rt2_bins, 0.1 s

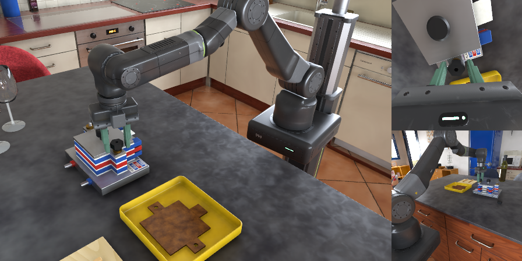R 726 -188 115, 0 0 -100, -93 38 0, 42. Base. Camera 1164 431 628, -66 -54 -53, -65 76 4

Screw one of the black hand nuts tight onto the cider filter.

0 128 128 128 128 128 171 157 128 128 128
